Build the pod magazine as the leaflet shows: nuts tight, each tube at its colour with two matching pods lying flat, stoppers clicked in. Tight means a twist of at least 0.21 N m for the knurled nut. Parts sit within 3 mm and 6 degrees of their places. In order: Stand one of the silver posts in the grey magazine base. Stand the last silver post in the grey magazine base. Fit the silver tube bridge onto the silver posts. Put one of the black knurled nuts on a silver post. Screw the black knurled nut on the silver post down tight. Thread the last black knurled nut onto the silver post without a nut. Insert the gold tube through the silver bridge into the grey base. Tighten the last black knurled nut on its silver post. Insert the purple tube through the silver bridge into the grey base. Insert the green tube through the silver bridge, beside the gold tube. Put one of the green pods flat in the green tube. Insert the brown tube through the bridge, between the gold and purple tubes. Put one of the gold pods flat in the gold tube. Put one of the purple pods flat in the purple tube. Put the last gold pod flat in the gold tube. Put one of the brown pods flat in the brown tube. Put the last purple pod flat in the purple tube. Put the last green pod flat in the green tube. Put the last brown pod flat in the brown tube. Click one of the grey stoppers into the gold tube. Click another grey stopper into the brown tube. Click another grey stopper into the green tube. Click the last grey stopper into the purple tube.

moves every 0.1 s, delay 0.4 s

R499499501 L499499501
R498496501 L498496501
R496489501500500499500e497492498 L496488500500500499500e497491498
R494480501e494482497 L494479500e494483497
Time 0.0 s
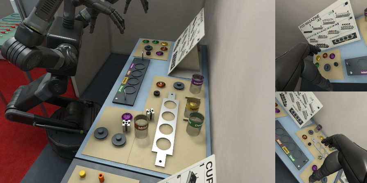C540 R468578435500600500599500513096t515488623i521606624m504606625r487607622l472604602e399584400 L496590527500600500401500487096t515512623i521394624m504394625r487393622l472396602e458584589

R493473500e492473497 L494471500e492477496
R495470501e493469500 L496470501500500499500e493478494
R499470501e494468502 L499471502e494479493
R501474502e494471501 L501475502e495481494
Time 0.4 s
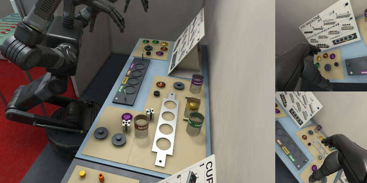C540 R468575434501600500599499513096t515488623i521606624m504606625r487607622l472604602e398583400 L496587527500600500401500487096t515512623i521394624m504394625r487393622l472396602e457583589

R501477501e494474499 L501478501e495482495
R500478501500500499500e494475498 L500479501e495482495
R500479501e494475498 L499480501500500500500e496482496
R500479501500500500500e495474499 L500479501e496483495
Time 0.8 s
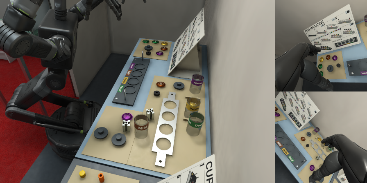C540 R466563434501600500599499512096t515488623i521606624m504606625r487607622l472604602e395570400 L494575527502600500401502488096t515512623i521394624m504394625r487393622l472396602e454573587

R501478501e496473500 L501479501e496482495
R501479501e497474500 L501480502500500501500e496483495
R502484502e497478498 L502485502e498486497
R502490502500500500500e498484497 L502491501e499491498
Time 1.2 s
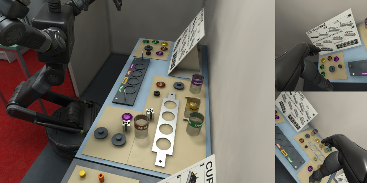C540 R467555434501600500599499513096t515488623i521606624m504606625r487607622l472604602e393559400 L495567527501600500401501488096t515512623i521394624m504394625r487393622l472396602e452566585

R502496501500500501500e500493498 L502498501
hold
hold
R499497502
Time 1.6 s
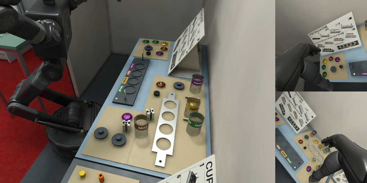C540 R468548434501600500599499513096t515488623i521606624m504606625r487607622l472604602e391549400 L496560527500600500401500488096t515512623i521394624m504394625r487393622l472396602e450559584

hold
hold
Rr500499500
Ri501500500m501500500r500482501l500495503
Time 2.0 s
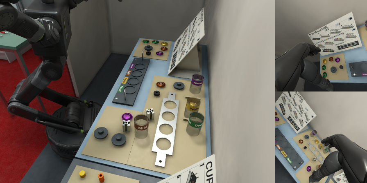C540 R468548434500600500599500513096t515488623i521606624m504606625r487607622l472604602e391547399 L497560527500600500401500488096t515512623i521394624m504394625r487393622l472396602e451559584

Ri502500500r501452490l503467506
Rm502500500r502437461l507440489
Ri502500500r502455449l507442460
Rr502481459l502469454
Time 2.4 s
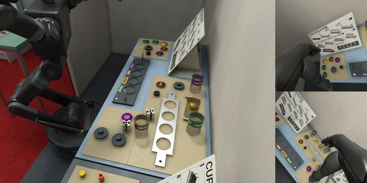C540 R468548434500600500599500513096t515488623i521606624m504606625r487606622l472604602e391547400 L496560527500600500401500488096t515512623i521394624m504394625r487393622l472396602e451558584

Rr501497482l500494469
Rr500500496l501501489
Rr500501495l501501496
Rr500501496l501500498 B503495492
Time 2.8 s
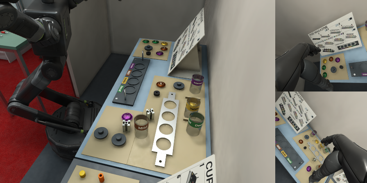C540 R468548434500600500599500513096t515488623i523605624m506606625r489540579l478539581e391547400 L496560527500600500401500488096t515512623i521394624m504394625r487393622l472396602e451558584

Rr500500498 B510485477
Rr500500499 B517474460
B522464446
B526457436
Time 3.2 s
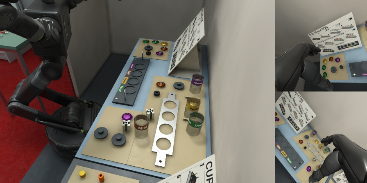C540 R468548434500600500599500512096t515488623i524605624m506606625r490540568l479539560e391547400 L496560527500600500401500488096t515512623i521394624m504394625r487393622l472396602e451558584

B528454431
B527454431
B525457436
B522464445
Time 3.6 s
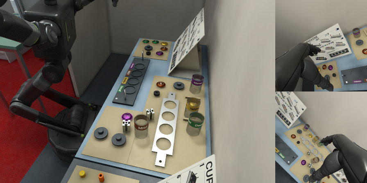C540 R465547413500600500600500500096t515488623i524605624m506606625r490540566l479539560e386547389 L505560501500600500400500500096t515512623i521394624m504394625r487393622l472396602e464558567

L497497504499500500500 B517474459
L499498506 B510484476
hold
hold
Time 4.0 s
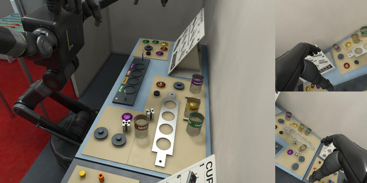C540 R456548379500600501598500481096t515488623i524605624m506606625r490540566l479539560e373547372 L512560457500600501402500519096t515512623i521394624m504394625r487393622l472396602e484558531

hold
hold
hold
hold
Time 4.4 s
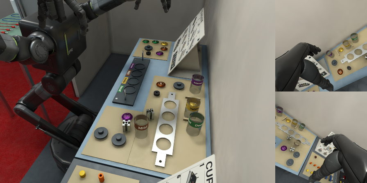C540 R452548369500600500597500475096t515488623i524605624m506606625r490540566l479539560e367546366 L512560445500600500403500525096t515512623i521394624m504394625r487393622l472396602e491559516

hold
hold
hold
hold
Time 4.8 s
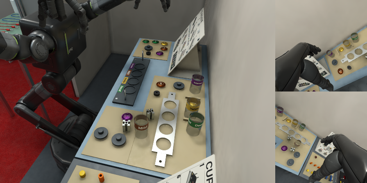C540 R451548370500600500597500475096t515488623i524605624m506606625r490540566l479539560e367547366 L512560445500600500403500525096t515512623i521394624m504394625r487393622l472396602e490558515

hold
Lr500501500
Li501500500m501500500r500518501l500505503
Li502500500r500547490l503533506
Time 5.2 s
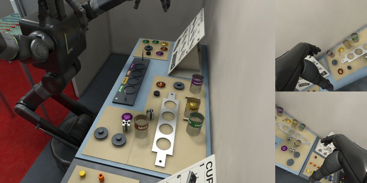C540 R451547370500600500597500475096t515488623i524605624m506606625r490540566l479539560e367547366 L512560445500600500403500525096t515512623i521394624m504394625r487393622l472396602e490558515

Lm502500500r502563461l507560489
Li502500500r503545449l507558460
Lr502519457l503531454
Ll501506469
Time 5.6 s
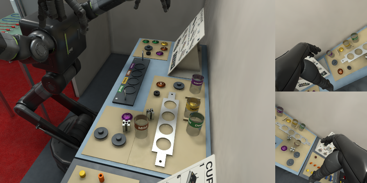C540 R451548370500600500597500475096t515488623i524605624m506606625r490540566l479539560e367547366 L512560445500600500403500525096t515512623i522395624m504394625r487404623l472399604e490558515

Ll501499491
L500501500500501500500t500498501i500505501m500502500r500500497l501499496
L500516491500507500500t500493501i500511501m500508500e503504504
L500535481500514500500t500489501i500514501m500512500e506507510
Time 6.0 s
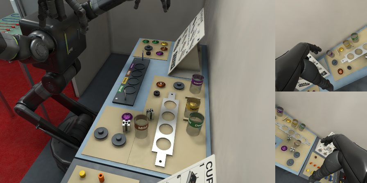C540 R451548370500600500597500475096t515488623i524605624m506606625r490540566l479539560e367547366 L512560445500600500403500525096t515512623i524395624m506394625r490460571l478462566e490558515

L500548475500518500500t500488501i500512500m500512500l500500499e507508513
L500549473500519500500t500488500i500511500m500512500e506509509
L500548473499519500500t500488500i500511500m500512500e508516501
L500549472499519500500t500488500i500511500m500512500e510526496
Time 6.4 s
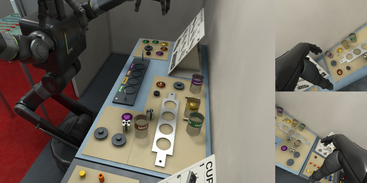C540 R451548370500600500597500475096t515488623i524605624m506606625r490540566l479539560e367547366 L512564442500600500405500531092t515508624i524403626m506399625r490460566l479461560e491559516

L500550472499519500500t500488500i500504500m500511500e511531492
L500549473499519500500t500496500i500504500m500505500e509533490
L500548473499519500500t500497500m500504500e507533488
L500548473499519500500e505534487
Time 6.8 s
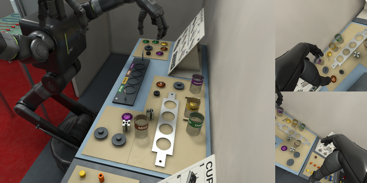C540 R451547370500600500597500475096t515488623i524605624m506606625r490540566l479539560e367547366 L512584431500600500416500554061t515493624i524418626m506414625r490460566l479461560e494563519

L500548473500519500500t501485498i499508499m500508498r500500498l500500498e502532485
L500549473500519500500t500498500i500501500m500501500r500500501l500501500e500532483
L500548473499519500500r500500501e498531482
L499549473499519500500r500500501l500500501e496522482
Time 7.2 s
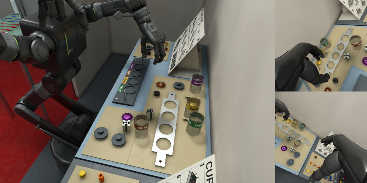C540 R452548370500600500597500475096t515488623i524605624m506606625r490540566l479539560e367547366 L512604420500600500433500574047t515485625i524423626m506422625r490460566l479461560e497576515

L499547475499518500500e494512481
L500545476499516500500e492514478
L501541480499514500500
L500538484499511500500
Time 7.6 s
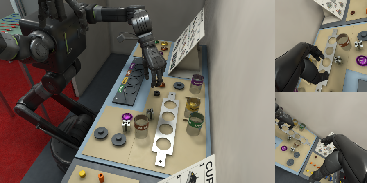C540 R452548370500600500597500475096t515488623i524605624m506606625r490540566l479539560e367547366 L512624408500600501456499590041t515481624i524425626m506425625r490460566l478462560e497589509

L500525491499507499500
hold
hold
hold
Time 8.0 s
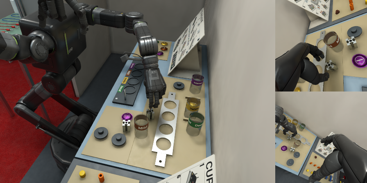C540 R452548370500600500597500475096t515488623i524605624m506606625r490540566l479539560e367547366 L512643399499600500476499597044t515483625i524424626m506424625r490460566l478461560e494596500

hold
hold
hold
L499498502
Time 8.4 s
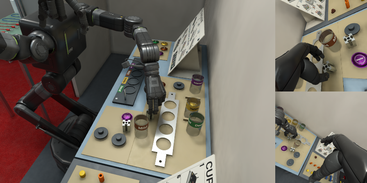C540 R452548370500600500597500475096t515488623i524605624m506606625r490540566l479539560e367547366 L512647397500600500480500598044t515483625i524424626m506424625r490460566l478461560e493600498

L499497502
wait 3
L500511500
L500522500
L500525500
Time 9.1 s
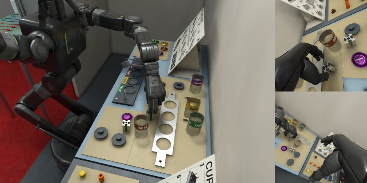C540 R452548370500600500597500475096t515488623i524605624m506606625r490540566l479539560e367547366 L512647397500600500480500598044t515483625i524424626m506424625r490460566l478461560e493600498

L500517501500499500500
L500509501
L499502501500500500500
hold
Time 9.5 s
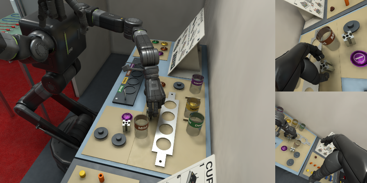C540 R452548370500600500597500475096t515488623i524605624m506606625r490540566l479539560e367547366 L512653397500600500480500598044t515483625i524424626m506424625r490460566l478461560e493603498

hold
hold
Lt500494500i500506500m500505500
hold
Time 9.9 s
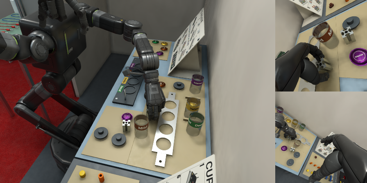C540 R452548370500600500597500475096t515488623i524605624m506606625r490540566l479539560e367547366 L512656397500600500480500598044t515483625i524424626m506424625r490460566l478461560e492606497

Lt500494500i500506500m500505500
Lt500495500i500506500m500505500
Lt500496500i500506500m500505500
Lt500496500i500506500m500505500
Lt499500500i500501500m500505500
Lt500491498i499505499m500503499
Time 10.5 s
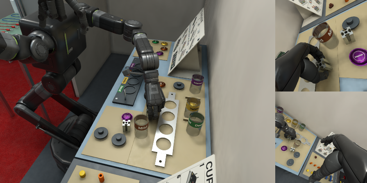C540 R452548370500600500597500475096t515488623i524605624m506606625r490540566l479539560e367547366 L512656397500600500480500598033t515478625i524430626m506429625r490460566l478461560e492606497

Lt502473491i498513495m500510495r500500497l501500498
L500498501t505459482i497521492m499517491
L500495501t506457479i497523491m499520490r500500497l501499497
L499488501t506457480i497523491r500500497l501499497
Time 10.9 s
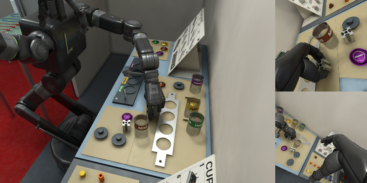C540 R452548370500600500597500475096t515488623i524605624m506606625r490540566l479539560e367547366 L512656397500600500480500598027t515476625i524434626m506433626r490460566l478461560e492605497

L499476501r500500497e502484499
L499467501m499520491r500500497l500500498
L499474502t506458479r500500497l500500498
L499488501
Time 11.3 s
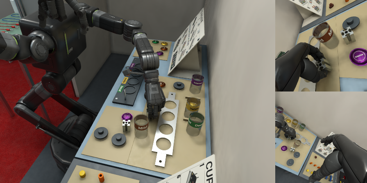C540 R452548370500600500597500475096t515488623i524605624m506606625r490540566l479539560e367547366 L512656397500600500480500598023t515473624i524435625m506434625r490460563l479461557e492605497

Lr500499497l500499498
L500499501
hold
L501496513500497500500i495524491r500499499l500499498
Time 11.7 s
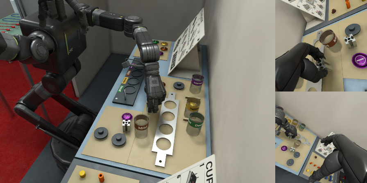C540 R452548370500600500597500475096t515488623i524605624m506606625r490540566l479539560e367547366 L512646397500600500480500598023t515473624i525435625m505434625r490460560l479460554e493599498

L503491534500491500500
L506487551500486500500
L506485558499485500500t506459480i499525490r499499499e517485555
L506485557499485500500e512485553
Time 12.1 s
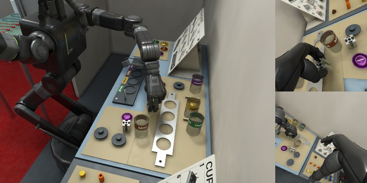C540 R452548370500600500597500475096t515488623i524605624m506606625r490540566l479539560e367547366 L512646397500600500480500598023t515473624i525435625m505434625r490459557l478459552e493599497

L505486557500484500500e508486552
L504487557501484501500e504488550
L504487557500484501500e501490550
L503488557500485501500e497490550
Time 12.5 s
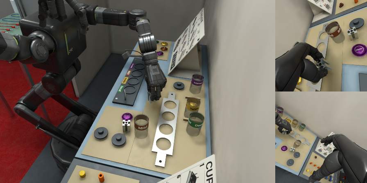C540 R452548370500600500597500475096t515488623i524605624m506606625r490540566l479539560e367547366 L514642413500600500465501594023t516472624i522434626m504434625r490458556l478458551e500595515

L501490558500485500500
L499490558501485500500
L497492559501484500500
L495493558500484501500
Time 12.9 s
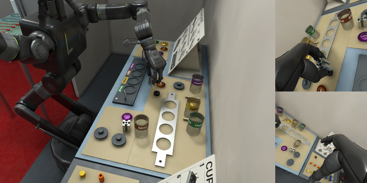C540 R452548370500600500597500475096t515488623i524605624m506606625r490540566l479539560e367547366 L516637436500600499445501584023t516473624i526435626m505434625r490458556l478458551e502591536

L494494558500484501500e483497546
L492496559500484500500e479495546
L491497558501484500500
L489499558501485501500
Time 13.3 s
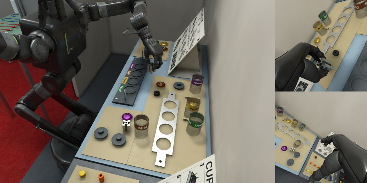C540 R451548370500600500597500475096t515488623i524605624m506606625r490540566l479539560e367547366 L517633459501600499429501570023t516473624i526435626m505434625r490458556l478458551e499588556

L489499558500485501500
L489500557500485500500
L489500555500485500500t504459480i494525490r500499500
L490504549501486501500
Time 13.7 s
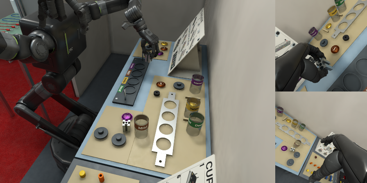C540 R451547370500600500597500475096t515488623i524605624m506606625r490540566l479539560e367547366 L514632481501600498415502553023t516473624i526435626m505434625r490458556l478458551e491587575

L491509544501488501500
L494510531501492500500
L497506516500496500500
hold
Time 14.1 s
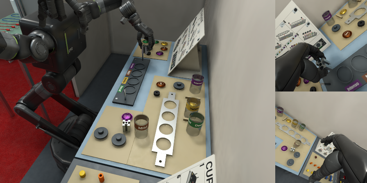C540 R451547370500600500597500475096t515488623i524605624m506606625r490540566l479539560e367547366 L509632504501600498406502534023t516473624i525434626m505434625r490458556l478458551e478590593

hold
hold
hold
hold
